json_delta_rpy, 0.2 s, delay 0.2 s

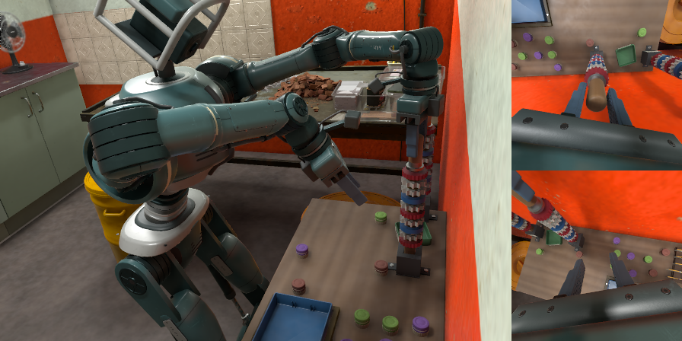R 466 -101 305, 52 23 -82, 40 -92 0, 42. L 562 58 329, 1 0 -100, 27 96 0, 35. Base. Camera 597 -815 741, -38 80 -46, 92 37 -12

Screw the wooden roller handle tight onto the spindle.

{"left": {"position": {"x": -0.8, "y": 0.3, "z": -0.4}, "rotation": {"roll": 0.0, "pitch": 0.0, "yaw": 24.0}}}
